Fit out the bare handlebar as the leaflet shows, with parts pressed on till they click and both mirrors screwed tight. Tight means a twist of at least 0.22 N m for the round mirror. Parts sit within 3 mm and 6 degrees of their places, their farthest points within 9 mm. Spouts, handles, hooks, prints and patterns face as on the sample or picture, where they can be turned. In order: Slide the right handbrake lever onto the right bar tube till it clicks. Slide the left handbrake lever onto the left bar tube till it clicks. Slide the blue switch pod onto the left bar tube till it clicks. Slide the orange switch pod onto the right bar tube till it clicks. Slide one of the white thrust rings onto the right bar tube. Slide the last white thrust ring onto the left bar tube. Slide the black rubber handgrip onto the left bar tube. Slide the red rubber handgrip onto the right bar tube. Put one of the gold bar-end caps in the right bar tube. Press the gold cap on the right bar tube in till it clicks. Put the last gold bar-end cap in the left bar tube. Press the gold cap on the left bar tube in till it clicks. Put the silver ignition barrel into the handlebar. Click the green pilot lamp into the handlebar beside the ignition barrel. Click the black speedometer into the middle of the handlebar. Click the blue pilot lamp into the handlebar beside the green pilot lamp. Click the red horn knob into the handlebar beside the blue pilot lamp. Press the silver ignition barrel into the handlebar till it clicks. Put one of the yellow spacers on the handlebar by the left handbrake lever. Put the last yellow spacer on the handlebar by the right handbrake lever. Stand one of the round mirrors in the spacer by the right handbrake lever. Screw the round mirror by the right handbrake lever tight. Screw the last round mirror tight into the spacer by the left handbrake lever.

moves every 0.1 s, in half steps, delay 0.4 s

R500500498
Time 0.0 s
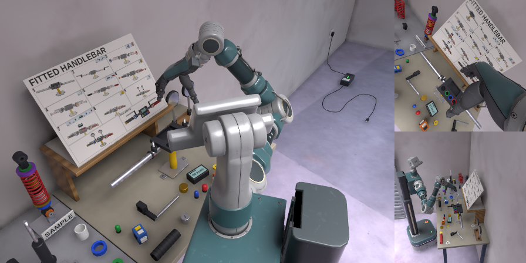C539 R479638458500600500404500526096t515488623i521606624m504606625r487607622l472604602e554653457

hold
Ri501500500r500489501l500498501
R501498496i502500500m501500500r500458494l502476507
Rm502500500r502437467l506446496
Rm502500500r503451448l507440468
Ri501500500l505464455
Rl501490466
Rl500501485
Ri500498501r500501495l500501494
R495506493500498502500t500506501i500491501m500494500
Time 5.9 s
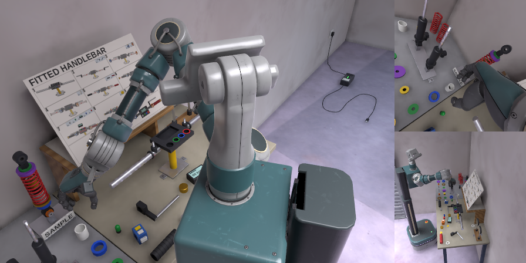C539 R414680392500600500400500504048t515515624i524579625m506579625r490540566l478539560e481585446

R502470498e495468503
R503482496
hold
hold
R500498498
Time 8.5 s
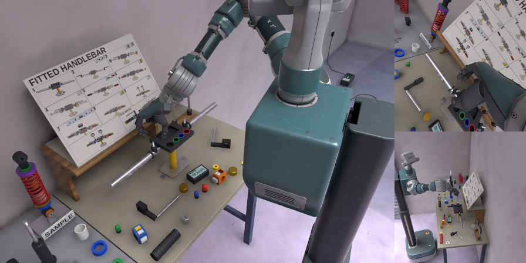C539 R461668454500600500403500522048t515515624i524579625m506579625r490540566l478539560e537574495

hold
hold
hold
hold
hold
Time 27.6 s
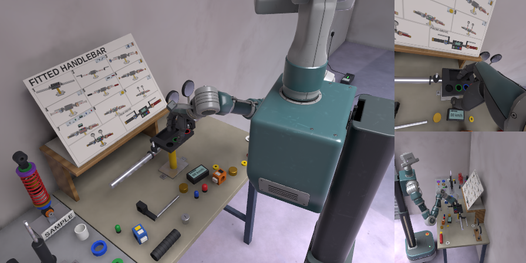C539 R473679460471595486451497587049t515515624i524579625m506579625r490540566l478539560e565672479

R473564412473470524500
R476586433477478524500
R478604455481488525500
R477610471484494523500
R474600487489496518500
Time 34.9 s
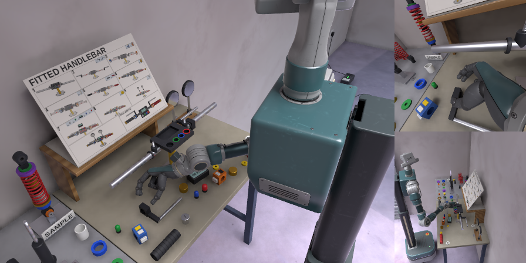C539 R449718430456568441420500560049t515515624i524579626m507579625r490540566l479539559e571683463

R489496482549500464500
R489498482550500462500
R491498482545500466500
R493498484540500471500
R496500489528500479500e444492484
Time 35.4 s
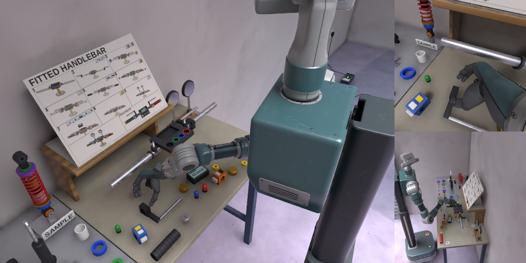C539 R448718428477593470420500561049t515515624i524579626m507579625r490540566l479539559e555684459

R497500493519500487500
R500500498509500494500
hold
hold
hold
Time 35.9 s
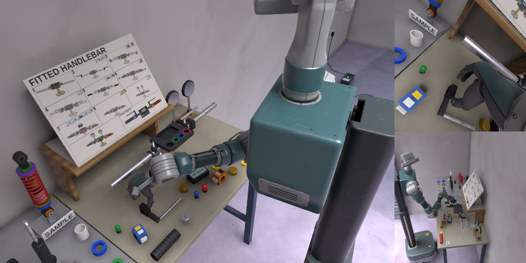C539 R446719426499600499421500561049t515515624i524579626m507579625r490540566l479539559e538683453

hold
hold
R501502496
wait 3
Re491490515
R498498498e479476537
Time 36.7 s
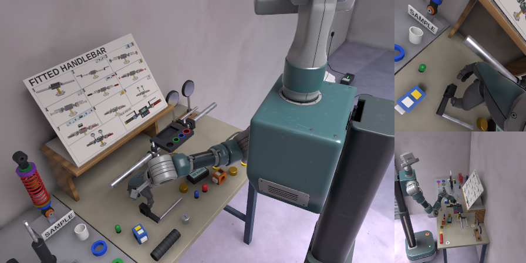C539 R447719426500600501421500561049t515515624i524579626m507579625r490540566l479539559e537683453

Re470462551
Re466456555
Re464452552
R503500496e463450548
Re468456539
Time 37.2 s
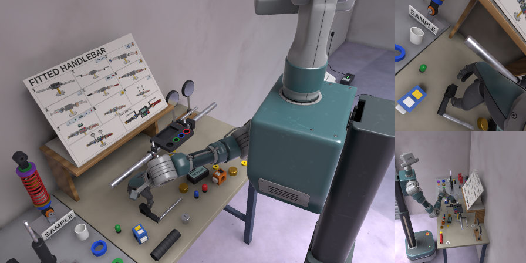C539 R446719426500600501421500561049t515515624i524579626m507579625r490540566l479539559e534679458

hold
hold
hold
R500504498
R500512498500498500500
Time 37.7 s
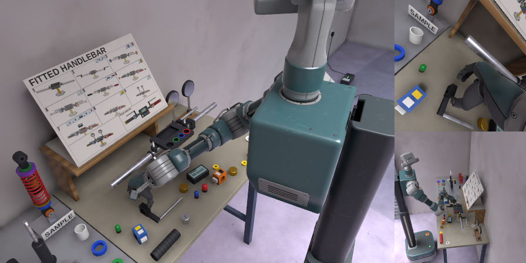C539 R446719426500600501421500561049t515515624i524579626m507579625r490540566l479539559e526669469

R502524498
R502530498
R502530498
R500528498
R502520498
R502512498
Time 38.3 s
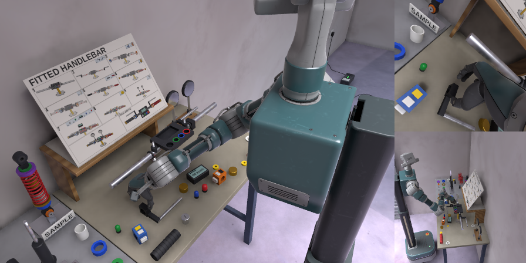C539 R447722427500600500420500560049t515515624i524579626m507579625r490540566l479539559e527670468

hold
R500502498
hold
hold
hold
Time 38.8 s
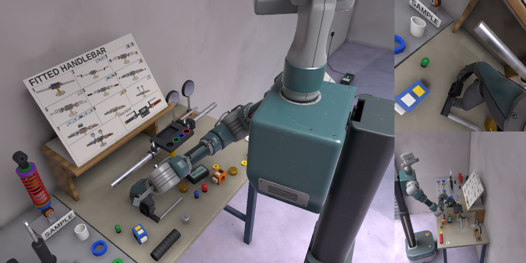C539 R447728427500600500420500560049t515515624i524579626m507579625r490540566l479539559e528671467

hold
R500498498
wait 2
Rt500505500i500495500m500495500
R500502500
R500502500500500498500t500505500i500495500m500495500
Rt500504500i500494500m500495500
Rt500504500i500494500m500495500
Rt500504500i500494500m500494500
Rt500499500i500499500m500494500
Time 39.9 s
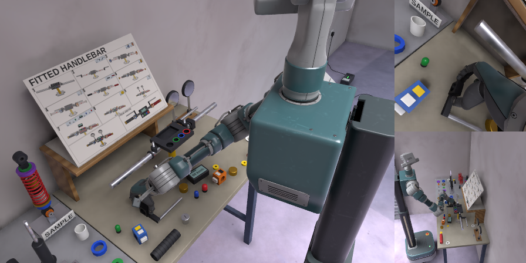C539 R447728427500600501420500560041t515519624i524574626m507575625r490540566l479539559e528671467

Rt500504499i500497499m500498499
Rt501513497i499494498m499496498r500500498l500501499
Rt502521495i499491498m499494497r500500497l501500497
Rt502522495i499490498m499492497l501501497
R502492498m500491497r500500497e497492506
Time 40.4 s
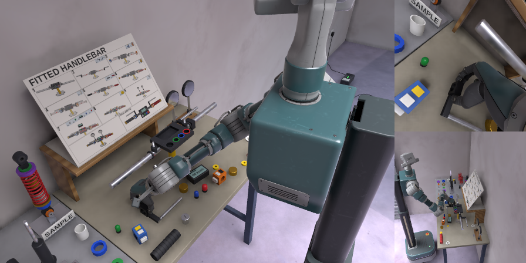C539 R447728427501600501420501560034t515520625i524569626m507568626r490540566l479539559e528671467

R502484498i498489497r500500497l500500498
R500470498500498500500l500500498
R503462496500494500500r500500497l500500498
R505456497500484500500
R507458497500472500500i499489497r499501497l500501498
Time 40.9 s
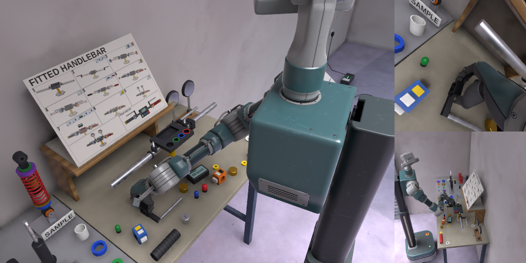C539 R447727427501600501420500560031t515523624i524568626m506569625r491540562l479540556e528670467

R509466498500460500500
R513476496500450500500e515464550
R513482496500444500500r500501499l500501498e517460554
R513482498500442500500e519458552
R515484497498442500500e518458546
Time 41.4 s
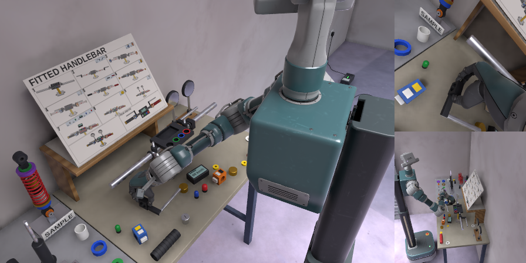C539 R448717427501600501410500544031t515523624i524568625m506568625r490541558l478541553e529666474

R515482497498442500500t501521495r500501499
R515484497500442500500
R513482498500442500500
R515484497500442498500
R515484497500440498500
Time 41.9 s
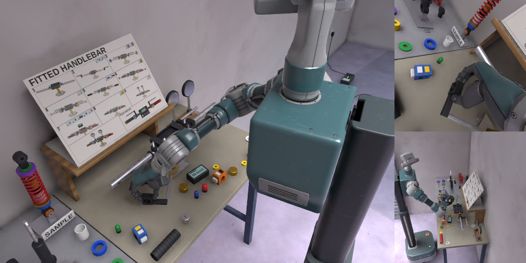C539 R451713426501600500400501495031t515522624i524568625m506568625r490542556l478542551e534656486

R514484499500440498500
R513482498498442500500
R511484498498450500500e483452513
R511488498500456500500
R509490496500468500500
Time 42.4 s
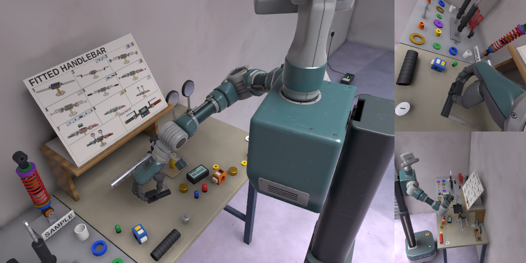C539 R455709426501600501416501446031t514522624i524568625m506568625r490542556l478542551e533643494

R507494495500480500500
hold
hold
R500498498
hold
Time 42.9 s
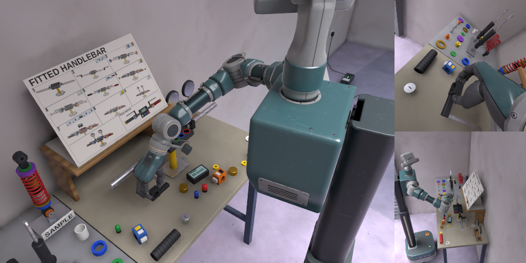C539 R457706426500600500438500421031t514522624i524568625m506568625r490542556l478542551e530635495

Rt503521495r500501500 B500501500
B502509500
B504524501
B507541501
R496500489502498498500 B508552502
B509554501
B508548501
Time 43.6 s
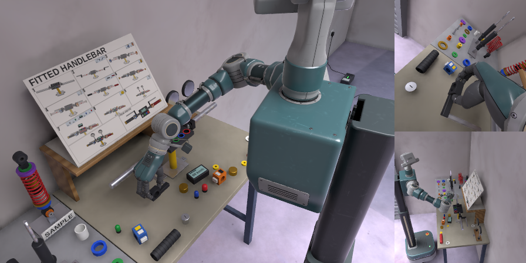C539 R456706425500600499439500421031t515522624i524568625m506568625r490543556l478542551e528635492

B506534500
B503516500
hold
hold
hold
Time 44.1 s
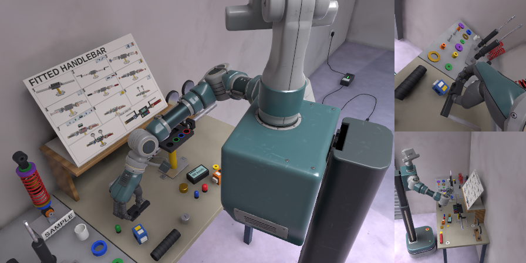C539 R440706403501600500440501420031t515522625i524568625m506568625r490543556l478542551e513635472

hold
hold
R499498494
hold
hold
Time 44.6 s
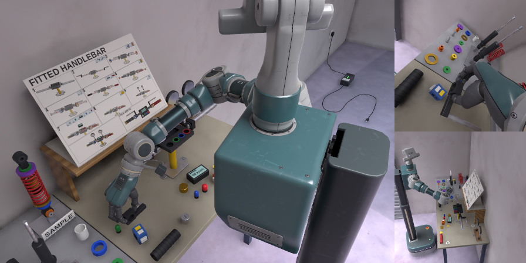C539 R440706403501600500440500420031t515522625i524568625m506568625r490543556l478542551e513635472

hold
hold
R498498498502494500500
R496500497502486500500
R492500499502474500500
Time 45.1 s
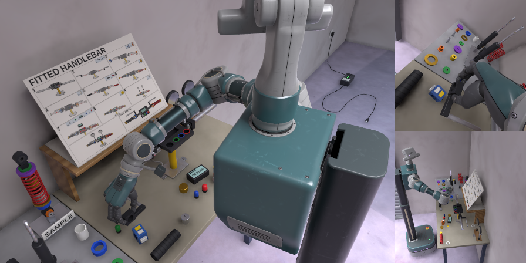C539 R439706402501600500440501420031t515522625i524568625m506568625r490543556l478542551e512635472

R488500498504462501500
R484500499506450501500
R482502499508442499500
R482502501508438499500
R479500502506438501500
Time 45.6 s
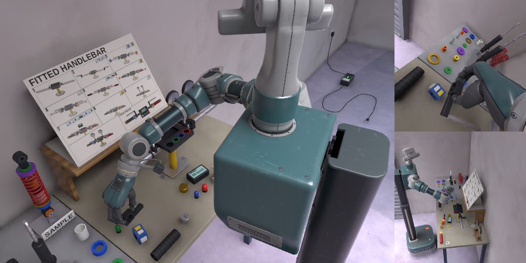C539 R438707403500600502454502411031t515522625i524568625m506568625r490543556l478542551e509635470

R479494506504440501500
R475488512502440500500e446492460
R470478519500438498500e441484455
R465472524499438496500e439484446
R462466528499440496500e437480442
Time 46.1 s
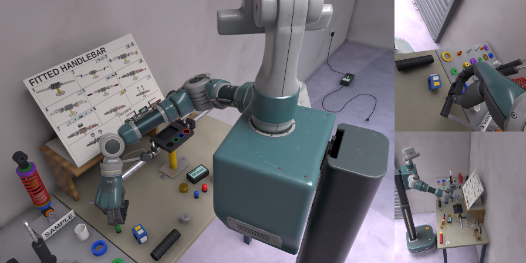C539 R432707404498600506510506401031t515522625i524568625m507568625r490543556l478542551e497637462

R462466530497440495500e439476434
R466466532497442495500e444476431
R472468531497448495500e451476432
R484476532498460498500
R495482528500472498500
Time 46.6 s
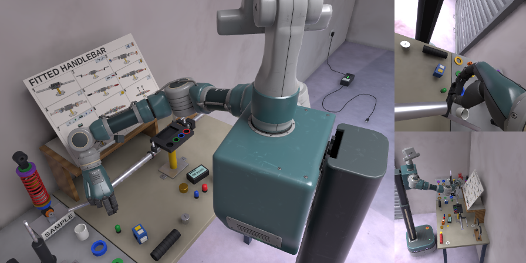C539 R423700411498600503556503417031t515522625i524568625m507568625r490543556l478542551e482632449

R504492521500484498500
R508496514
hold
R504498499502500502500
hold
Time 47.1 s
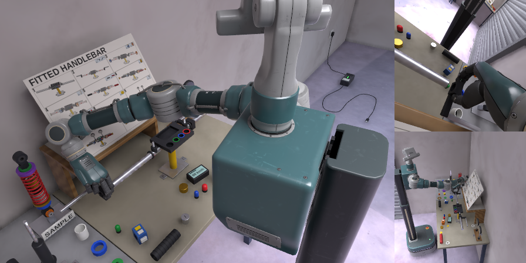C539 R420695419501600500579499439031t515522625i524568625m507568625r490543556l478542551e475628439

hold
R504498501500500502500t502525493i499488497m499489496
R508498501499502504500t503531490i498485496m499486495
R513498506497502506500t503532489
R516496511497500506500t503533488i498483495m500485494
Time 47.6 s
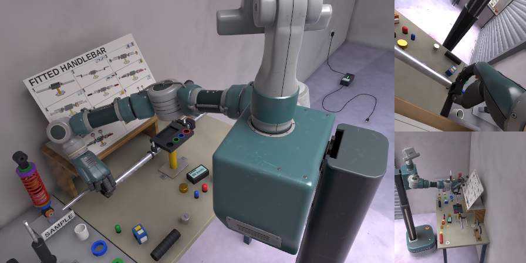C539 R420695419500600500580500439031t515522625i524568625m507568625r490543556l478542551e475628440

R519496520497500504500t503532489
R524498527
R535498541
R545498555e538494550
R553498567e547490555
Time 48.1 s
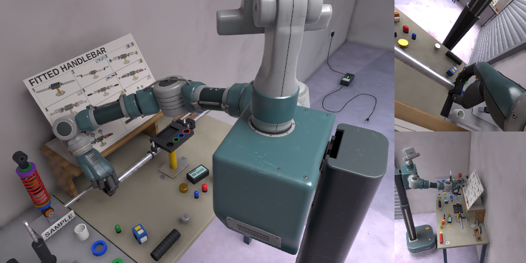C539 R423695423496600498579502439030t515523624i524568625m507568625r490543556l478542551e480628447

R556498569e551492554
R556498571e554494551
R556498571e553494546
R555498567t505533488
R550498560
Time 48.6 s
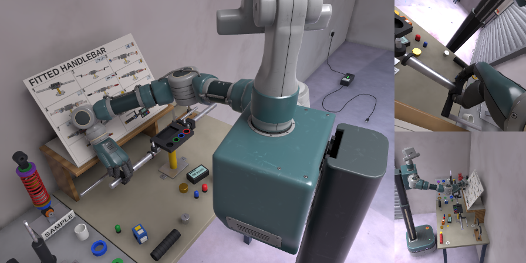C539 R434695437496600498579502439030t514523624i524568625m507568625r490543556l478542551e491627460

R541498544500504500500
R529498528500510500500
R517498509500520500500
R508498499500530500500
R501498492500534500500
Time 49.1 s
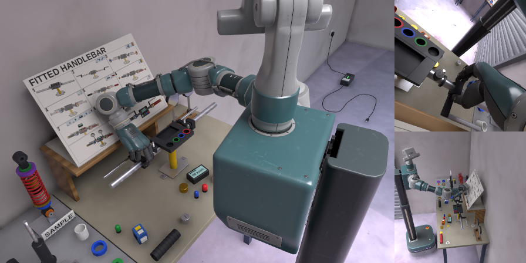C539 R447695453496600498578502438030t515523624i524567625m507568625r490543556l478542551e504626471

R500498490500534500500e515502507
R500498490500526500500e507496505
R500496490500518500500t510534488i497487496m498485494e506498503
R498496489500510500500
Rt513534488
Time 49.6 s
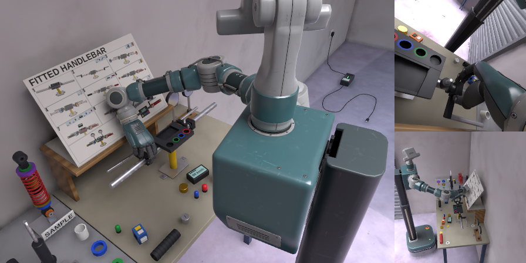C539 R449695455495600499560502420029t510522624i525565625m508568625r490543556l478542551e510626474

Rt512534488i497485495m500492497
hold
R503498492498502498500t512533488
R505498497495502493500
R508498503492502488500t513534488
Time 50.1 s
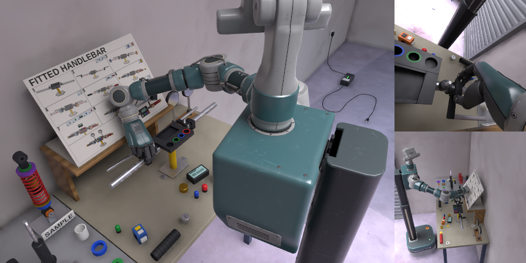C539 R448694455495600500555502417027t511523624i525566625m506563624r490543556l478542551e511626474

R514498513492502488500
R521498520494502489500
R526500527498504491500
R527500529501504494500
R531500532503506494500t509531490m500488495
R532502534
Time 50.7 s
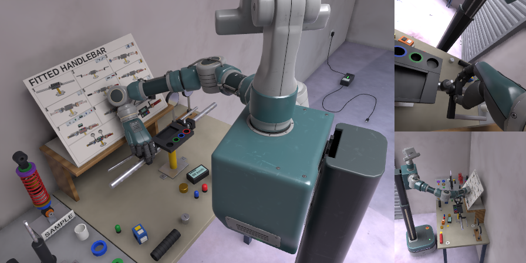C539 R449694457502600494555494417026t511523624i525566625m506564624r490543556l478542551e509627473

R531502530
R529502528505502495500
R527500521505500495500
R520500514505498497500
R512498502502496498500
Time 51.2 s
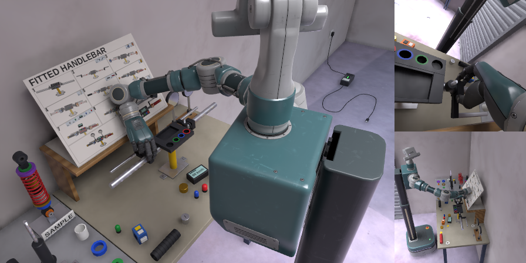C539 R450694459503600493553492416025t505527623i524568626m503567625r490543556l478542551e510627473

R504498491500494498500
R501496486e482496489
R499496486500496500500
hold
hold
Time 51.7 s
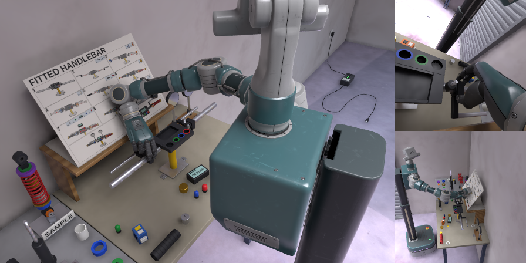C539 R450695458503600493554492416025t506526623i524567626m504565625r490543556l478542551e510628473

R504496491t510530489m500489495
hold
Rt507524494i498489497m500492497
R501498494t502509499i499497499m500498499
R501498496500502500500t500501500i500501500m500501500
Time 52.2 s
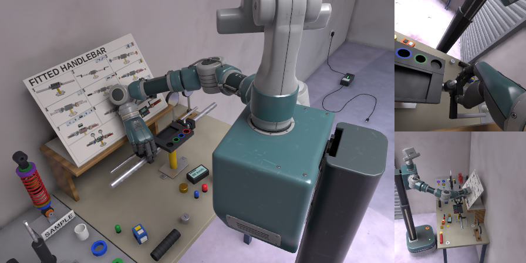C539 R450694458503600493555493417026t507524624i524566625m505564624r490543556l478542551e509627473

R500498498t500499500i500502500m500502500
R502498500i500502500m500503500
Rt500499500i500503500m500503500
R502498500t502495500i500505500m500506501r500499501l500499501
R504490501t505492500i500509500m501513501r500500503
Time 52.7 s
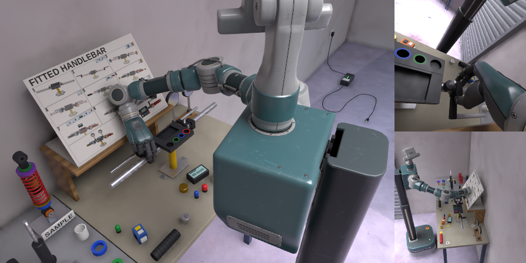C539 R450694457503600493554493416029t507522624i525568626m505565624r490543556l478542551e508627472

R508478503t506495500i499507500m501514500r500499504l500499504
R513458508t505498500m501507500r500497505
R516446511t503501500m501500500r500497504l501499506
R514452511m500497500r500498504
R511468506r500500502l501499504
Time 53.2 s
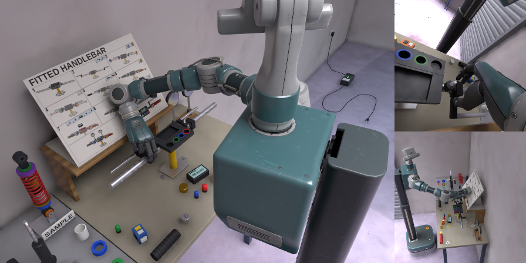C539 R450693458503600493554493416047t512515624i524577626m506578625r490542559l478541552e509626473

R506482501r500500502
R502492498
Rr500501501
Rr500501501
Rt501497500i500503500m500503500
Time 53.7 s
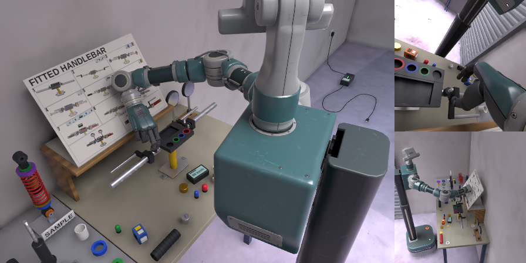C539 R453683461502600493554493416047t514516624i524578626m506578625r490539564l479539559e513622476

R501500494502504502500t501493500i500507500m500507500
R500498490503512505500e513496506
R501498484505524507500e526494513
R500498478504536509500t500498500e538494517
R499500471506546511500
R498500469508554514500
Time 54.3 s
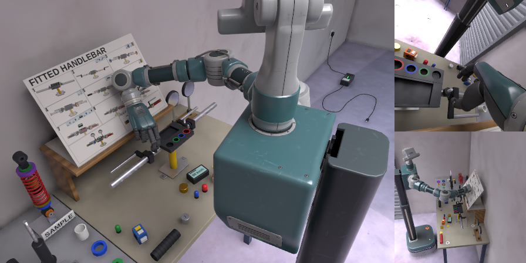C539 R453683461501600494551494414058t515511624i524584626m506584625r490540566l479539560e515622477

R498502467507556516500
R496500465507556518500
R496500465509556518500
R496500465509558516500
R496502465507558516500e548490507
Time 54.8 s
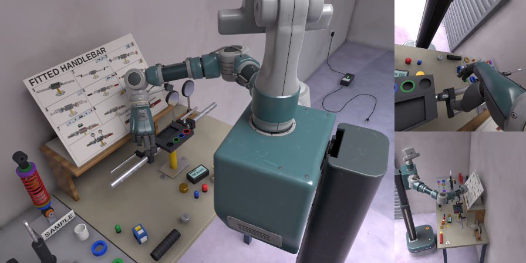C539 R452683455490600502513503401061t515509624i524584626m506585625r490540566l479539560e528621481

R496502465507558516500e538488505
R496502465507556516500e528490503
R496502465507556516500
R496502465507558516500
R495506460506558513500
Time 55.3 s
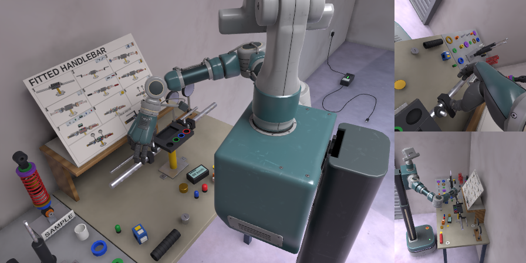C539 R450684447482597517463510408061t515509624i524585626m506585625r490540566l479539560e541619483

R493514458500558510500
R492522456496558509500
R494528454490558508500
R495534450488558508500
R495538450487558506500
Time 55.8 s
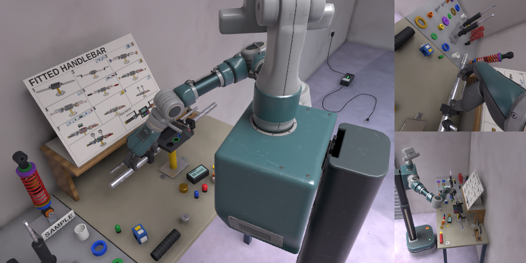C539 R449686438483594531422507437061t515509624i524585626m506585625r490540566l479539560e541622483

R495538450485558505500e453564469
R497538451485558505500e454564465
R497538449485558505500e455568457
R497538449485558505500e456570449
R497538451485558505500e459568446
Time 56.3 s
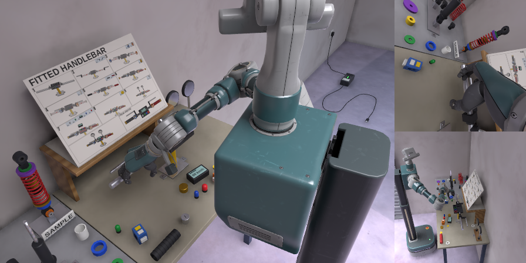C539 R448695426494596527401498483061t515509624i524585626m506585625r490540566l479539560e531638477

R497540451485558505500e462568440
R497540451485558503500e467566435
R497540449485556503500e470564431
R499538449485556503500e476560431
R498534455487550504500e481552436
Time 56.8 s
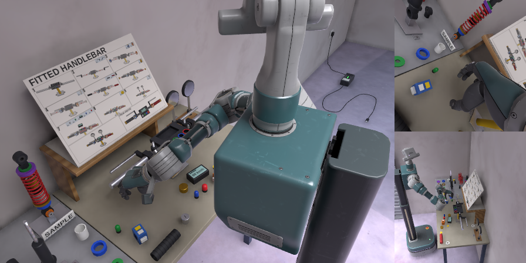C539 R447705414500599515406495534061t515509624i524585626m506585625r490540566l479539560e520656464

R499530463489544504500e488540443
R499522473493530503500
R501512482496518501500
R502504490498508502500
R501502496
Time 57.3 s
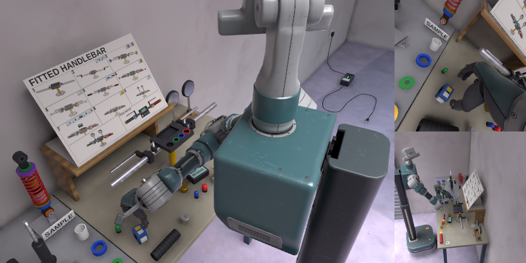C539 R446714402501600502432499573061t515509624i524585626m506585625r490540566l479539560e514670448

hold
hold
R500504498
R500512498
R500524498
R500532498
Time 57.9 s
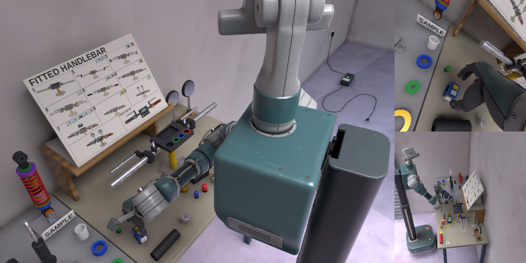C539 R446716400500600500438500579061t515509624i524585626m506585625r490540566l479539560e514672444

R500536498
R500534498
R500530498
R500526498
R500518498
